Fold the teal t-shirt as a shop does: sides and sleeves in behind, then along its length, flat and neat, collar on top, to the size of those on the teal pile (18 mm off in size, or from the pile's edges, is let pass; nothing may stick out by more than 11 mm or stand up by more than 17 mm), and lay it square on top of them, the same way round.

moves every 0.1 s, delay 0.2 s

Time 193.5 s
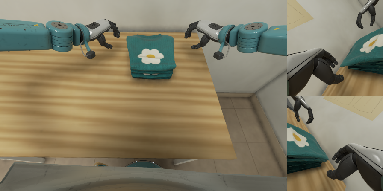C559 R550594374473588540452452573038t515520624i521573626m504573625e612535283 L466594375527588540450548428038t515480625i521427625m504427626e392534294

L500501500e499501501
R500501500e501501501 Le500501501
Re500501501
hold
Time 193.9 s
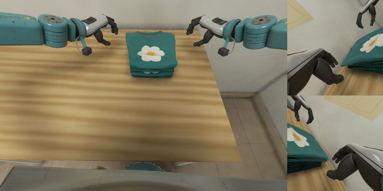C559 R550588372473588540452452573038t515520624i521573626m504573625e613530281 L465589373527588540450548428038t515480625i521427625m504427626e390529292

hold
hold
hold
hold
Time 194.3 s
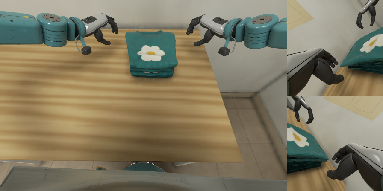C559 R550588372473588540452452573038t515520624i521573626m504573625e613529281 L466588372527588540450548428038t515480625i521427625m504427626e390528292

R498502503501499501500t500502500i500498500m500499500 L501502503501501499500t500497500i500501500m500501500
R496504506503499502500t501509499i500494499m500497499 L503505506502501498500t501491498i500505499m500503499
R495507510504499503500t500503500i500497500m500498500 L504507510504501497500t500497500i500502500m500503500
R494508512505498503500t501507499i500495499m500497500 L505508512505501496500t500493499i500504499m500503499
R492510514506498504500t500498500i500501500m500499500 L506509514506502496500t501489498i500507499m500504499
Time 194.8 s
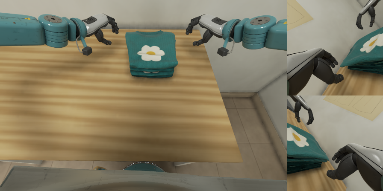C559 R549589373472586541452450572035t515522624i521572626m504572625e613533282 L466589374529587541450550429034t515477624i521428625m504428625e391531293

R492510515507498505500 L507510515507502495500t500502500i500500501m501500500
R492511517507498505500 L507511516507502494500i500498501m500499501
R491511517508498505500 L506512517507502494500m500498501
R491511517508498506500 L506511517507502495500i500498500
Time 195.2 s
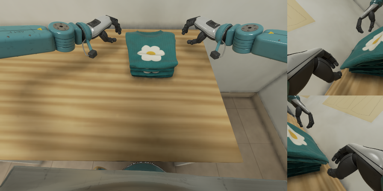C559 R546592379465581547453441566030t515525624i521569625m504570625e611547283 L469592380535581547452559435021t516468623i521434625m504432624e392545293

R493511517507499506500 L506511516507502495500
R493510515506499505500 L506510515506502495500
R493508513506499504500 L504509513506501496500
R494506510505499503500 L504506511505501496500
